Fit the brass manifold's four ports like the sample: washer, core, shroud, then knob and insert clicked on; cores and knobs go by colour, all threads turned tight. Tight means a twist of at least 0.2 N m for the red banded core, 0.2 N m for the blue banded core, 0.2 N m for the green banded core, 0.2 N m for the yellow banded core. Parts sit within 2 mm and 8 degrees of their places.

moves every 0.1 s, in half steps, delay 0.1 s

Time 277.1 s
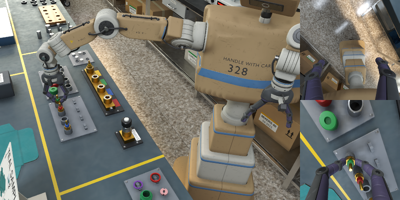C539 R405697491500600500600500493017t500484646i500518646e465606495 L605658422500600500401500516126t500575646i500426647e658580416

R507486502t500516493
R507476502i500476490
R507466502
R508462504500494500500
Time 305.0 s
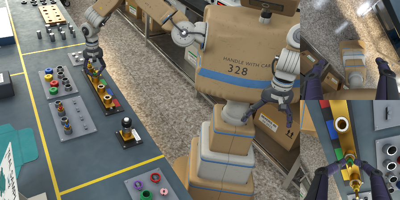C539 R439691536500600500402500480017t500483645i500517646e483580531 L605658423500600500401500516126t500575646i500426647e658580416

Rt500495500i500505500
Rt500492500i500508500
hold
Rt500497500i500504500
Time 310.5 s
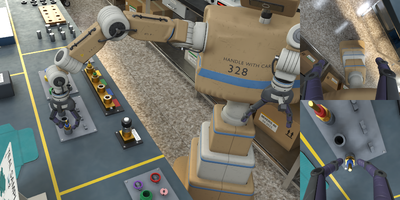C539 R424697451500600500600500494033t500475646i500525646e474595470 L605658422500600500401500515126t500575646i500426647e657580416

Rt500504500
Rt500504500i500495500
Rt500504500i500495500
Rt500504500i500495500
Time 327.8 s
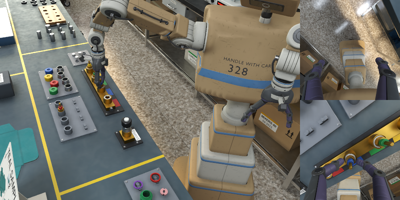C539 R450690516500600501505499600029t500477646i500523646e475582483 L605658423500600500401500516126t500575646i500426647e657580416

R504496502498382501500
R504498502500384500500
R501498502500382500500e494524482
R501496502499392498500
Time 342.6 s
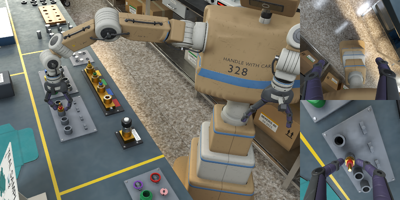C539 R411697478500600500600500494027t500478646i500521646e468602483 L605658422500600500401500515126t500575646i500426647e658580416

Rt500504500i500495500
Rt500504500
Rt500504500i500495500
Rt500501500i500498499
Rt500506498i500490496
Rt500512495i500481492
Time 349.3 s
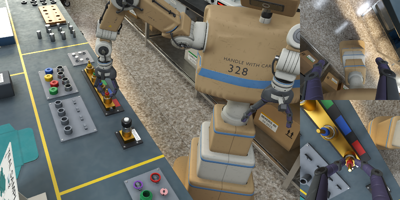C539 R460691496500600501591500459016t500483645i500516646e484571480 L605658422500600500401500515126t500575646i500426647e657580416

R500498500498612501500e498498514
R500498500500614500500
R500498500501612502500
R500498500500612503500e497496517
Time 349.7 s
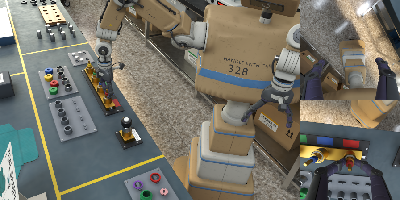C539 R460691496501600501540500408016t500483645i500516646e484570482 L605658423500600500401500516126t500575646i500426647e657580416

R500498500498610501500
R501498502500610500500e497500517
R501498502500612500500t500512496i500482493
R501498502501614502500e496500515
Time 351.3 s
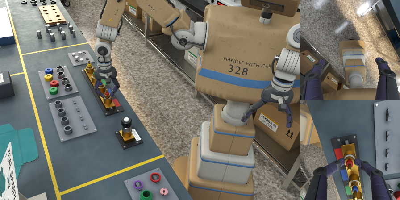C539 R459691496500600500404500471023t500479646i500518646e483568498 L605658423500600500401500516126t500575646i500426647e657580416

R504496502500392500500t500499500i500503500
R504496502500388500500i500503500e499502476
R502496503500386500500
R502496503500384500500
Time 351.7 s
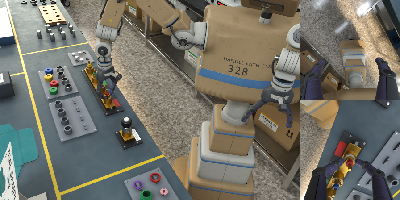C539 R459691495500600500445500416027t500477646i500521646e483568496 L605658422500600500401500515126t500575646i500426647e657580416

R501496502500382500500t500499500
R503496500500382500500e500504473
R504496502500384500500
R503496500500386500500
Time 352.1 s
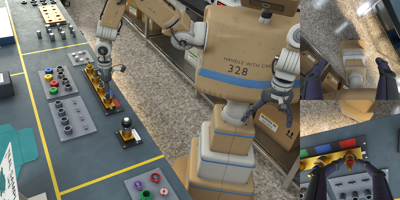C539 R459691496500600500540500408029t500476646i500522646e484568490 L605658423500600500401500516126t500575646i500426647e657580416

R501498502500384500500
R501498502500386500500e499506476
R502496503500386500500
R504496502500384500500
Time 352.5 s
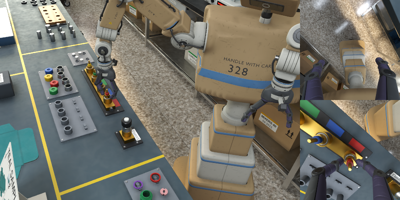C539 R459691495500600500592500462030t500476646i500522646e484569487 L605658423500600500401500516126t500575646i500426647e657580416

R504496502500384500500e501506477
R501496502500386500500
R501496502500382500500
R501496502500386500500e499508478
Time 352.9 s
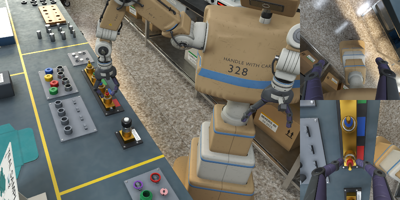C539 R459690496500600501588500547030t500476646i500522646e484570482 L605658423500600500401500516126t500575646i500426647e657580416

R502496503500384500500
R504496502500384500500
R504498502499384498500e499510481
R501498502499384498500
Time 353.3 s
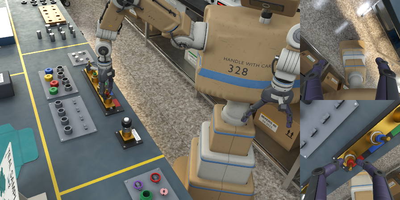C539 R459690496500600501520499598030t500476646i500522646e484571479 L605658422500600500401500515126t500575646i500426647e657580416

R501496502500384500500
R504496502500386500500e500510480
R504496502500384500500
R501496502500394500500
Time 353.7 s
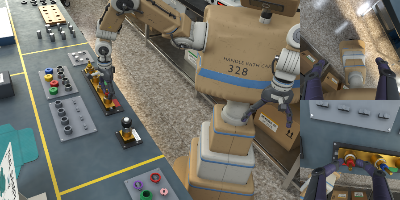C539 R460690496500600501429499570030t500476646i500522646e484573473 L605658423500600500401500516126t500575646i500426647e657580416

R501496502499436498500e499510488
R501496502499478498500
hold
hold
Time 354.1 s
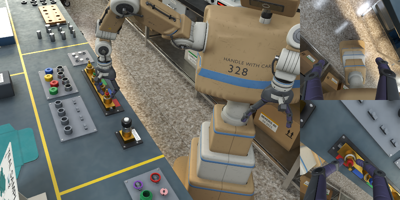C539 R459690496500600501407500537030t500476646i500522646e484574472 L605658423500600500401500516126t500575646i500426647e657580416

hold
hold
R503498500
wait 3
Rt500505500i500496500
hold
R501498502498504501500
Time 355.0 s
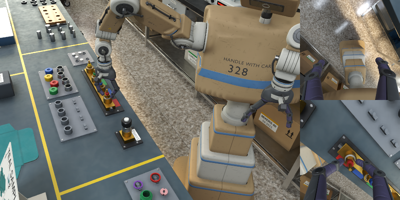C539 R459690495500600501407500537026t500478646i500521646e484574472 L605658422500600500401500516126t500575646i500426647e657580416

R503498500498512501500t500505500i500501500
R504498502501548502500t500503499i500496499
R502496503501588502500t500506498i500490497
R502496503500610500500t500506498i500487496e498492514
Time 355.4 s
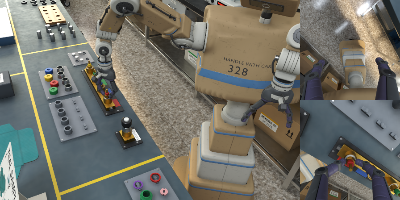C539 R459690495500600501420499560021t500482646i500520646e484574473 L605658422500600500401500516126t500575646i500426647e657580416

R502496503500616500500t500507497i500487495
R503498500500618500500t500508497i500487495
R503496500498616501500t500509496i500485494e499494516
R503496500500616503500t500510496i500484494
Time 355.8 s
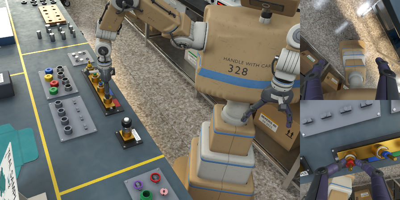C539 R459690495500600500505500600017t500484645i500517646e484571478 L605658423500600500401500516126t500575646i500426647e657580416

R503496500501616502500
R503496500500614500500t500511496i500482493e499496516
R503496500498618501500
R503496500498616501500
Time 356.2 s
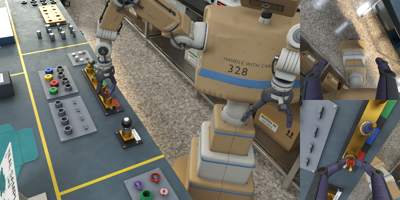C539 R459691496500600501580500560017t500484645i500517646e484570482 L605658423500600500401500516126t500575646i500426647e657580416

R503496500500618500500e496498515
R503496500500614500500
R503496500500614500500
R503496500498616501500e499498516
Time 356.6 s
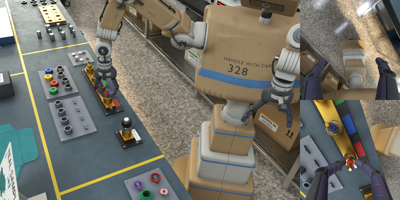C539 R459691496500600501597500475017t500483645i500517646e484569487 L605658422500600500401500515126t500575646i500426647e657580416

R502496499498614501500
R502496499500616500500
R502496499500616500500e497500517
R502496499498618501500
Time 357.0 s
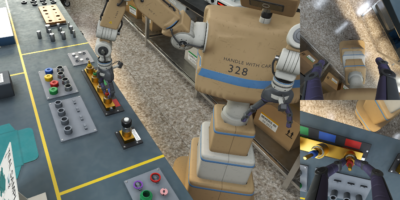C539 R460691496500600501544501410017t500483646i500516645e484568490 L605658423500600500401500516126t500575646i500426647e657580416

R500496500498618501500
R500496500500614500500e496500515
R501496502500618500500
R501496502500616503500
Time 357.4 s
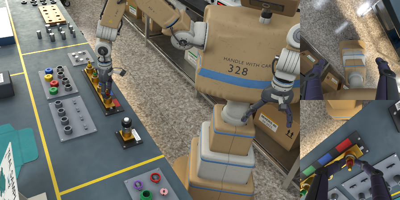C539 R460691495500600501468501405017t500483646i500516645e483568494 L605658423500600500401500515126t500575646i500426647e657580416

R501496502500614503500e498502514
R501496502500616500500
R501496502500606500500
R501496502498568501500
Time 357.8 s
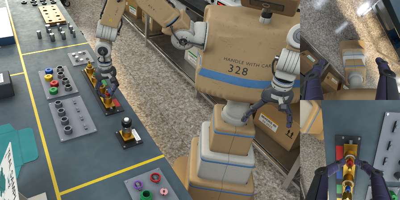C539 R459691495500600501404501472017t500483646i500516646e483568499 L605658422500600500401500516126t500575646i500426647e657580416

hold
R501496502500504500500
hold
hold
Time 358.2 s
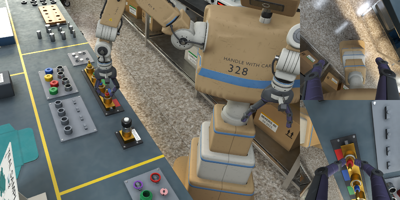C539 R459691495500600501401500483017t500483646i500516646e483568500 L605658423500600500401500516126t500575646i500426647e657580416

Rt500509497i500488496
R501496502500498500500t500503499i500496499
R501496502500494500500t500499500i500501500
R501496502498486501500t500497500i500503500
R502496503498452501500t500496500i500504500e501500484
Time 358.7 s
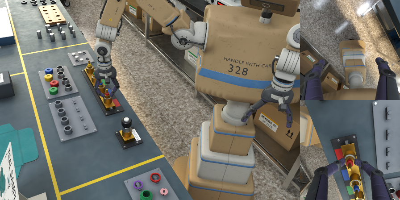C539 R459691495500600500403500477021t500481646i500518646e483568500 L605658422500600500401500516126t500575646i500426647e657580416

R504498502500414500500
R503498500502392499500
R503496500500388500500t500499500
R502496503500384500500i500501500e501502477
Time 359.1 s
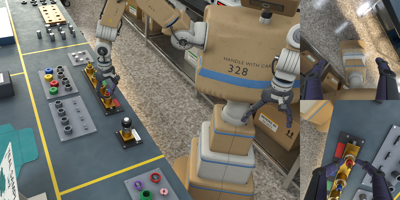C539 R459691495500600501444500417026t500478646i500521646e483568496 L605658422500600500401500516126t500575646i500426647e657580416

R504496502500386500500t500499500i500501500
R503496500500384500500i500502500
R501496502500386500500e499504478
R502498503500386500500
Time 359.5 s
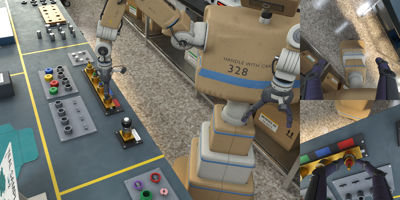C539 R459691495500600501528501404029t500477646i500522646e484568491 L605658423500600500401500515126t500575646i500426647e657580416

R502498503500386500500
R503496500500384500500e499506476
R501496502500384500500
R504496502500382500500
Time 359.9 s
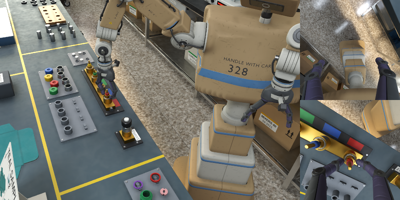C539 R459691495500600500591500459029t500477646i500523646e484569487 L605658422500600500401500516126t500575646i500426647e657580416

R504496502500382500500e499508478
R501496502500386500500
R501496502500386500500
R502498503500384500500e499508478
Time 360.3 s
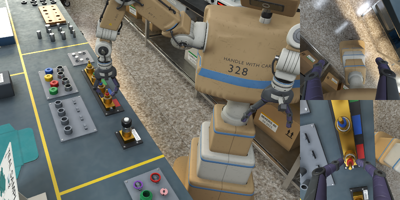C539 R459690495500600500590500544029t500477646i500523646e484569483 L605658422500600500401500516126t500575646i500426647e657580416

R502498503500382500500
R503496500500382500500
R503496500500386500500e500508480
R502496503500388500500
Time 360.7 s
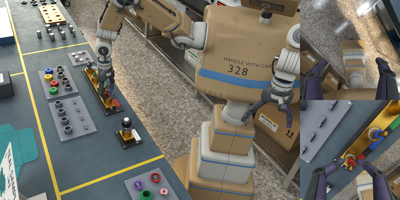C539 R459690495500600501533499594029t500477646i500523646e484571480 L605658422500600500401500516126t500575646i500426647e657580416

R502496503500386500500
R503498500500386500500e499512478
R503498500500386500500
R501496502500384500500
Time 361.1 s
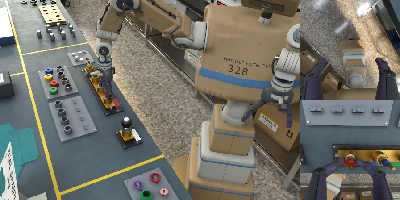C539 R459690495500600501450499586029t500477646i500523646e484572475 L605658423500600500401500515126t500575646i500426647e657580416

R502496503499392498500e500512483
R502496503499432498500
R501496502500478500500
hold
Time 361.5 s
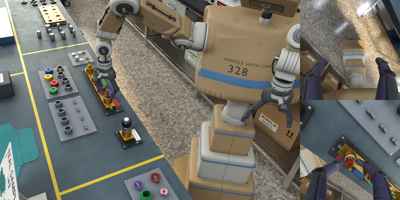C539 R459690495500600501408500540029t500477646i500523646e484574472 L605658423500600500401500516126t500575646i500426647e657580416

hold
Rt500505500i500496501
R504498502500502500500
R504498502500504500500t500505500
R501496502500512500500t500505500i500494500
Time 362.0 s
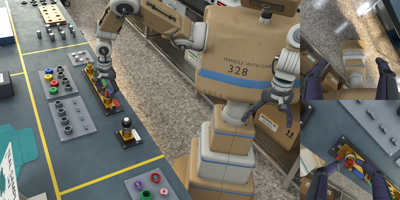C539 R459690495500600501409500541023t500481646i500520647e484574472 L605658422500600500401500515126t500575646i500426647e657580416

R501496502500548500500t500504499i500493498
R502498503498588501500t500507497i500488495
R504498502498608501500t500509496i500485494e498494514
R504496502500614500500t500510496i500484494
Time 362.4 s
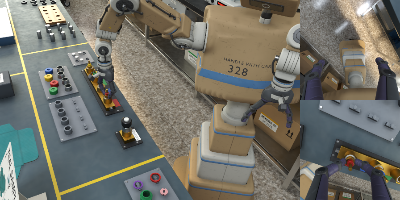C539 R459690495500600500436500577018t500483646i500518646e484573475 L605658423500600500401500515126t500575646i500426647e657580416

R503496500500616500500t500511495i500483493
R503496500501614502500
R504496502501616502500i500482493e498494511
R504496502500616500500t500510496
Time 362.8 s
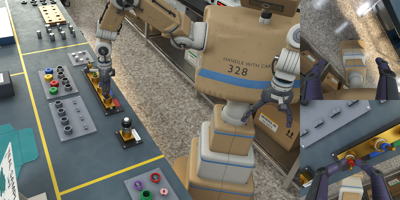C539 R459691495500600501518499598017t500484645i500517646e484571478 L605658423500600500401500516126t500575646i500426647e657580416

R503496500500616500500
R503496500498616501500e501496514
R504496499498614501500
R504494499500616500500
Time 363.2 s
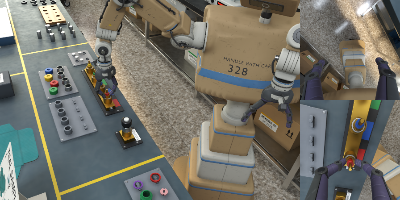C539 R459691496500600500588500548017t500484645i500517646e484570482 L605658423500600500401500516126t500575646i500426647e657580416

R503496500500614500500e497496517
R502496499498614501500
R502496499498616501500
R502496499500616500500e498498514
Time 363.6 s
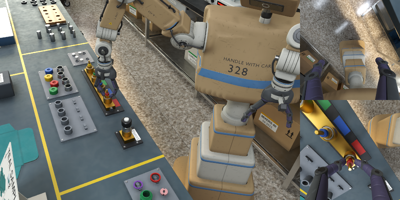C539 R459691496500600500593500464017t500483645i500517646e484569486 L605658422500600500401500515126t500575646i500426647e657580416

R502496499500614500500
R502496499501614502500
R502496499498614501500e499498516
R500496500498616501500
